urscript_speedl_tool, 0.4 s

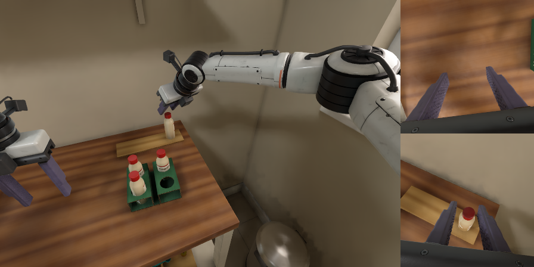R -122 341 576, -44 74 51, 75 0 66, 39. L -366 382 249, 0 100 0, 95 0 32, 71. Base. Camera 1350, 0 62 78, 100 0 0

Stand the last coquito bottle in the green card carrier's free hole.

speedl(in_tool([0.007, 0.006, 0.007, 0.00, 0.00, 0.00]), a=5) # right
rq_move(176) # right
speedl(in_tool([0.000, 0.000, 0.000, 0.00, 0.00, 0.00]), a=5) # left
rq_move(115) # left
set_base([0.000, 0.000, 0.000])
